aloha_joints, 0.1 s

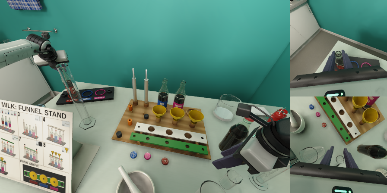R joints 118 60 -120 131 91 -63 21, 385 -189 121, 18 20 -96, 74 -67 0, 42. L joints 102 49 -111 42 -101 49 -142, 702 638 211, 57 42 -71, 60 -80 0, 27. Torso joints 391. Base. Head 12 38. Camera 155 18 523, 77 16 -62, 21 -98 0
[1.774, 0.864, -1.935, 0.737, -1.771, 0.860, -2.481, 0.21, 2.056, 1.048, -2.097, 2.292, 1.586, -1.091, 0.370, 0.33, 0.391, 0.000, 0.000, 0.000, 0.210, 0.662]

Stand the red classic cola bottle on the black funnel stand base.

[1.775, 0.864, -1.940, 0.743, -1.781, 0.858, -2.473, 0.36, 2.056, 1.048, -2.097, 2.292, 1.586, -1.091, 0.371, 0.33, 0.391, 0.000, 0.000, 0.000, 0.210, 0.662]
